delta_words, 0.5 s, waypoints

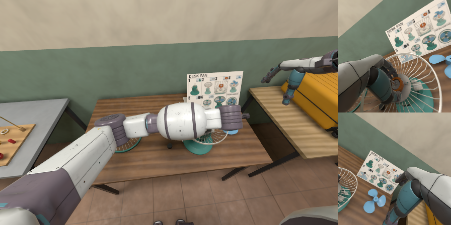R 463 345 415, 0 100 0, -7 0 100, 119, tips 21 -14 152, 30 130 154, 6 130 155. L 191 564 377, 0 100 0, 35 0 -94, 44, tips 21 -25 153, 34 -90 155, 9 -89 155. Camera 759, 0 77 64, 100 0 0

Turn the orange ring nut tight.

R right 0i500500500 L right 1 away 2 cw 38 close 15t501489498i499504499m500504498
